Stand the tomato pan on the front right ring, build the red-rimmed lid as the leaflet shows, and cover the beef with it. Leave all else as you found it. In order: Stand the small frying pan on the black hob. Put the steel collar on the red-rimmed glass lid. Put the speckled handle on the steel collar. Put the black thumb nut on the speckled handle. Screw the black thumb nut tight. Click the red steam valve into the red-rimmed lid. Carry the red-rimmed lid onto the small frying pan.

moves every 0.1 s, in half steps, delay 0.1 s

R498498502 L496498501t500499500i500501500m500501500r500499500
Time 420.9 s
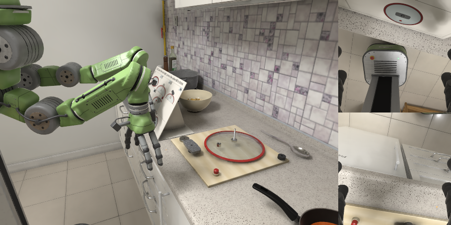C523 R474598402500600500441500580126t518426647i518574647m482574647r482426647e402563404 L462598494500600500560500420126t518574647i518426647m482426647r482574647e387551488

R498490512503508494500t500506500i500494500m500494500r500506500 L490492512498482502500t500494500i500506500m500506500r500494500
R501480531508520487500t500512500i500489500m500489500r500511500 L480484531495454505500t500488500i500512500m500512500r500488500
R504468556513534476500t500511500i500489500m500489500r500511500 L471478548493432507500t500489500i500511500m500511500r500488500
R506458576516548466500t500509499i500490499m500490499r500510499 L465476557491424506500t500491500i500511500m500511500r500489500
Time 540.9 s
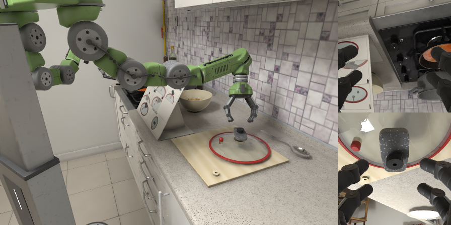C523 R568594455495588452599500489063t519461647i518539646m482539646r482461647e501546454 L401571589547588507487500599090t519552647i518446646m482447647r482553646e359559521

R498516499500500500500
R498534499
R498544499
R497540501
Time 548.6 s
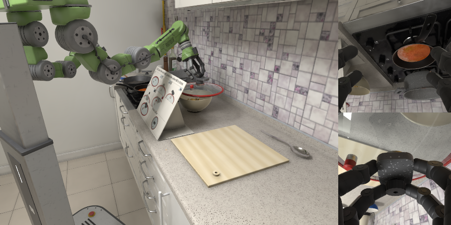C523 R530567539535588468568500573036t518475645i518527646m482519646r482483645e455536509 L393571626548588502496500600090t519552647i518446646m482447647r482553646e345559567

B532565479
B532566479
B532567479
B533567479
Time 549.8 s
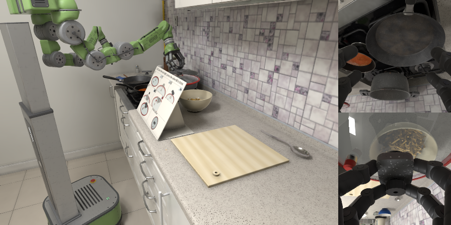C523 R507567589529588462580500561036t518475645i518527646m482519646r482483645e430536568 L387572698547588494513500599090t519552647i518446646m482447647r482553646e330559642

B517537488
B514530490
B511524492
B509518495
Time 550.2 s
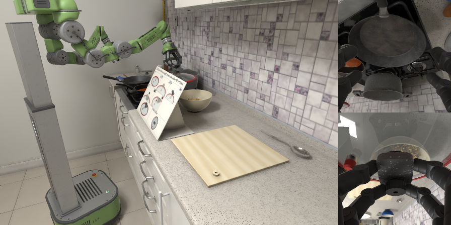C523 R504567600528588461582500557036t518475645i518527646m482519646r482483645e425537583 L387572714547588492516500599090t519552647i518446646m482447647r482553646e328559661

B505511497
hold
hold
hold
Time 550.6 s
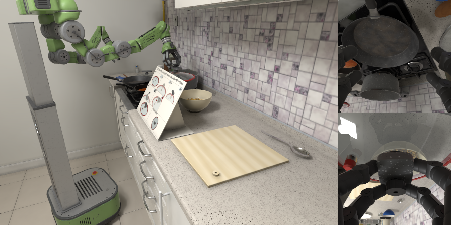C523 R503567603527588461582500557036t518475645i518527646m482519646r482483645e424537586 L387572717547588492517500599090t519552647i518446646m482447647r482553646e327559664

hold
hold
hold
R495494503
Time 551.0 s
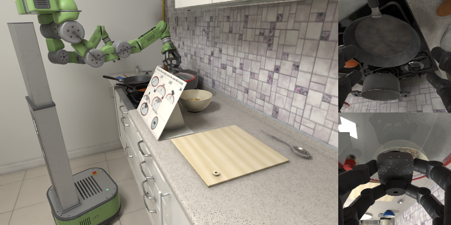C523 R503567601527588461582500557036t518475645i518527646m482519646r482483645e424536586 L388571716547588492517500599090t519552647i518446646m482447647r482553646e328559664

hold
hold
hold
hold
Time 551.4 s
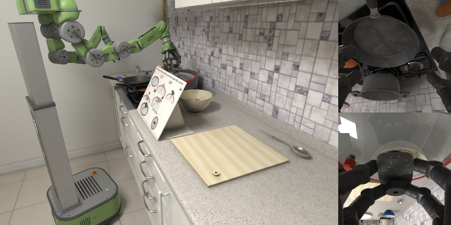C523 R503567602527588461582500557036t518475645i518527646m482519646r482483645e424536586 L387572717547588492517500599090t519552647i518446646m482447647r482553646e327559664

hold
hold
R496496516500490500500
R499496533500478500500
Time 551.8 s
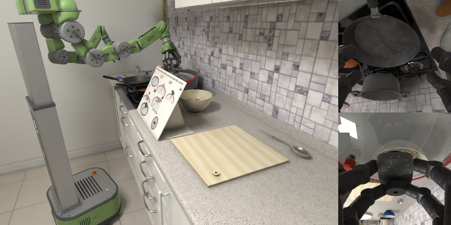C523 R503567602528588461582500557036t518475645i518527646m482519646r482483645e424537586 L387571717547588492517500599090t519552647i518446646m482447647r482553646e327559664

R500496547500466498500
R501494558498458498500
R503496568498452500500
R506496573500450500500
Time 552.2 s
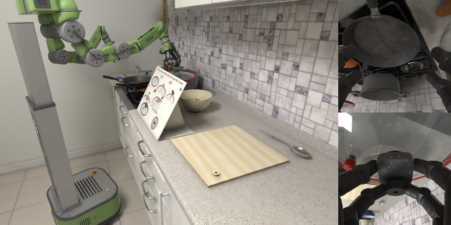C523 R504567613537588469565500576036t518475645i518527646m482519646r482483645e422539590 L387571717547588492517500599090t519552647i518446646m482447647r482553646e327559664

R506498573502448498500
R507498571500446498500
R507496571500446498500
R508496572500446498500
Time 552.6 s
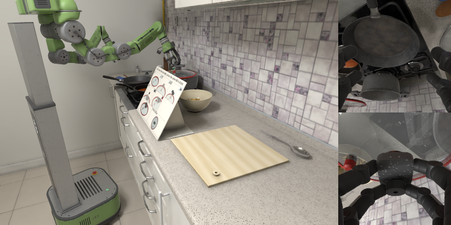C523 R506568629545588484532500595036t518475645i518527646m482519646r482483645e422540593 L387572717547588492517500599090t519552647i518446646m482447647r482553646e327559664

R510496572500446498500
R510496572500446500500
R511496570502446500500
R513496571502446498500
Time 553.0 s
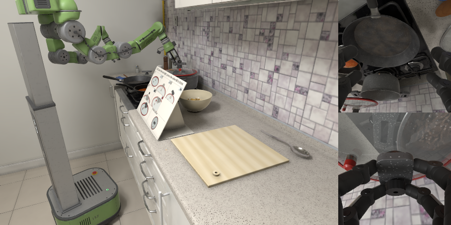C523 R509569646547588502494501600036t518475645i518527646m482519646r482483645e424538596 L387572717547588492517500599090t519552647i518446646m482447647r482553646e327559664

R513496571502448498500
R513494571502448498500
R514494565502450498500
R514494558500454498500
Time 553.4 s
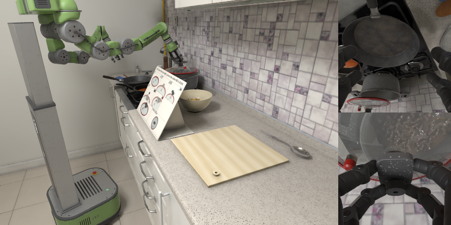C523 R513569662543588520458500591036t518475645i518527646m482519646r482483645e429530600 L387572717547588492517500599090t519552647i518446646m482447647r482553646e327559664

R510494545500464498500
R507492532502474498500
R501494515502486498500
hold
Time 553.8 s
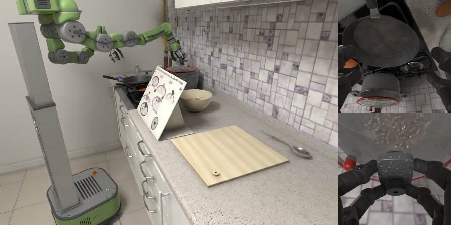C523 R515569672538588529438501578036t518475645i518527646m482519646r482483645e432521603 L387572717547588492517500599090t519552647i518446646m482447647r482553646e327559664

R495494495502498500500
hold
Ri500442456r500552458
hold
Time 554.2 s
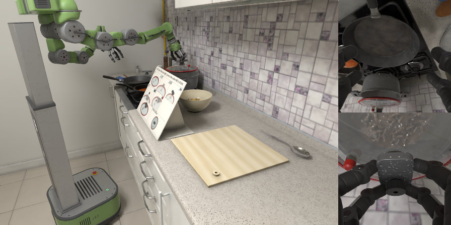C523 R515569672537588530437500577036t518475645i518527646m482519646r482483645e433521603 L387571717547588492517500599090t519552647i518446646m482447647r482553646e327559664

hold
R495494493
R494492490
hold
hold
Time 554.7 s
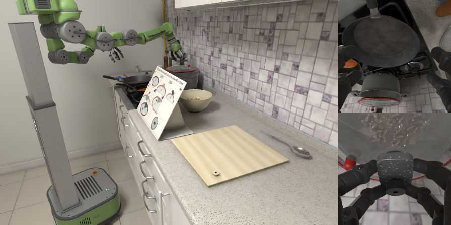C523 R515569671537588530437500577036t518475645i518527646m482519646r482483645e433522602 L387572717547588492517500599090t519552647i518446646m482447647r482553646e327559664

hold
R497506497
R498518498
R498526498e505512503
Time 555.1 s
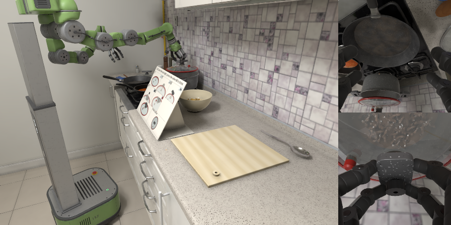C523 R515572671537588530437500577036t518475645i518527646m482519646r482483645e433522602 L387572717547588492517500599090t519552647i518446646m482447647r482553646e327559664

R499522496e505512503
R497520495
R497512495
R495510495
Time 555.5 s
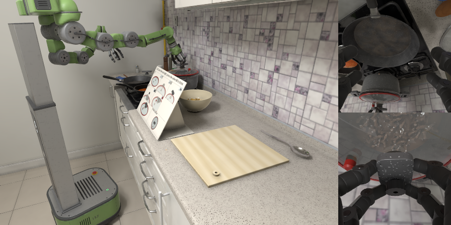C523 R516577672537588530437500577036t518475645i518527646m482519646r482483645e433525603 L387572717547588492517500599090t519552647i518446646m482447647r482553646e328559665

R493506494
R493502494
hold
hold
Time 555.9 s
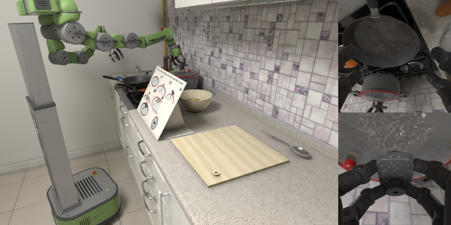C523 R516579672537588531437500577036t518475645i518527646m482519645r482483645e433526602 L387572717547588492517500599090t519552647i518446646m482447647r482553646e327559665

hold
R497498495t500523491i500464484m500467483r500532484
Rt500501500i500499500m500499500r500501500
R495498495t500499500i500501500m500501500r500499500
Rt500499500i500501500r500499500
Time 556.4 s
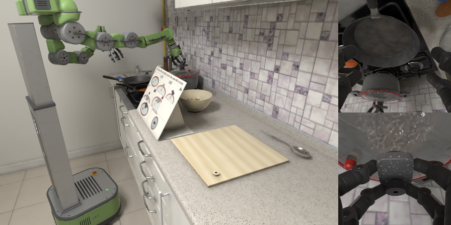C523 R516578672537588531437500577040t518474646i518529646m482520646r482482646e433525603 L387571717547588492517500599090t519552647i518446646m482447647r482553646e327559665

Rt500499500i500501500m500500499r500499500
Rt500498500i500501500m500501500r500498500
Rt500490500i500507500m500513500r500486500
R494496492t500485500i500515500m500522500r500479500
R488480489t500487501r500481500
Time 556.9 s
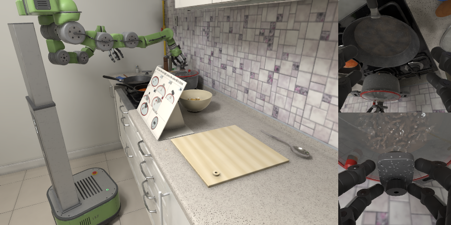C523 R516578672537588531437500577058t518463646i518537646m482532646r482470647e433526602 L387572717547588492517500599090t519552647i518446646m482447647r482553646e328559665

R479462483t500494501i500506500m500510500
R469450475t500499500i500499500
R459448464i500498500
R447452455
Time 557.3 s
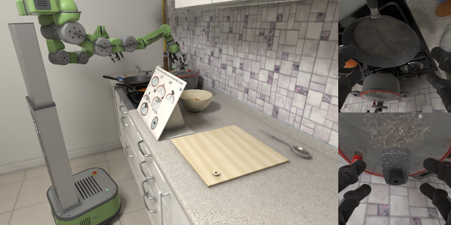C523 R511569667537587531437500577069t518458646i518543646m482542646r482459646e429533599 L387572717547588492517500599090t519552647i518446646m482447647r482553646e328559665

R436462447
R429470441
R431476441
R443480452
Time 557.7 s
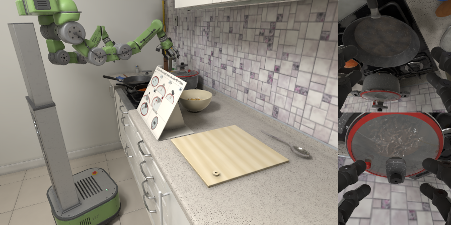C523 R497562656538587531437500577069t518458646i518542646m482542646r482458646e421544592 L387571717547588492517500599090t519552647i518446646m482447647r482553646e328559665

R460486466
R477494483
hold
hold
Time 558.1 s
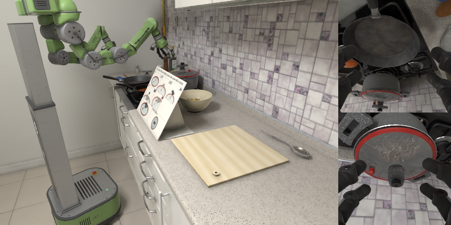C523 R492561652537587531437500577069t518458646i518542646m482542646r482458646e418546590 L387571717547588492517500599090t519552647i518446646m482447647r482553646e328559665

hold
hold
hold
R498498498
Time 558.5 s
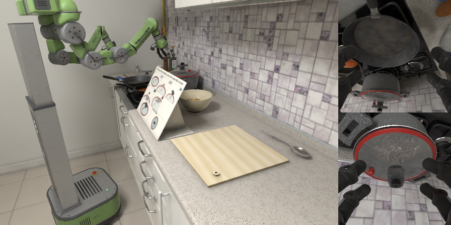C523 R492561652537588531437500577069t518458646i518542646m482542646r482458646e418546590 L387571717547588492517500599090t519552647i518446646m482447647r482553646e328559665

R500498498
hold
hold
hold
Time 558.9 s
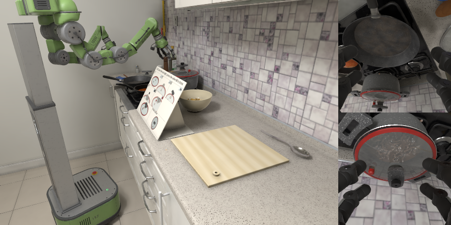C523 R492561652537588530437500577069t518458646i518542646m482542646r482458646e418546590 L387571717547588492517500599090t519552647i518446646m482447647r482553646e328559665

hold
hold
hold
hold
